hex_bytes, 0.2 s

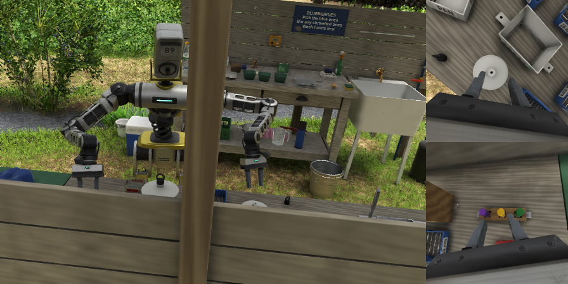R -415 859 1216, 11 83 -55, -99 3 -14, 46. L 254 886 1422, 15 91 -40, -89 -5 -45, 51. Base. Camera 1012, 3 44 90, 100 -8 0

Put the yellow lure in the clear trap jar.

8127F291473F79389A9547DF79690B8C58007628A6800800800
